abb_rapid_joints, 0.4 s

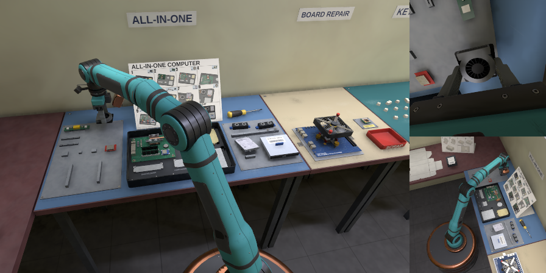R joints -42 27 71 0 82 126, 699 577 67, 0 0 -100, 99 10 0, 62. Camera -293 213 786, 75 -8 -65, -7 -100 3
MoveAbsJ [-42.1,26.6,71.4,0.1,81.7,126.0], vmax, fine, tool0;
g_MoveTo 62.2;

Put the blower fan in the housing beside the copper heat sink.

MoveAbsJ [-41.1,16.1,85.4,0.1,78.2,124.6], vmax, fine, tool0;
g_MoveTo 52.5;
